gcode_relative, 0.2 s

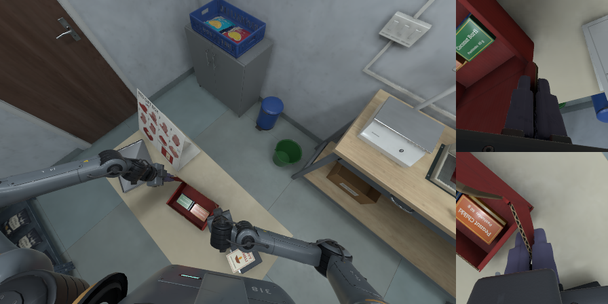R 203 47 162, 29 14 -95, 44 -90 0, 7. L 323 316 162, 9 -31 -95, 96 28 0, 7. Base. Head 9 69. Camera 215 8 917, 36 5 -93, 15 -99 0

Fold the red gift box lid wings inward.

T1 G91 G1 X-2.7 Y6.5 Z0.3 A-0.3 B0.6 C-7.5 S7.1
T2 G91 G1 X-6.5 Y-2.5 Z0.4 A1.0 B0.0 C8.0 S7.2
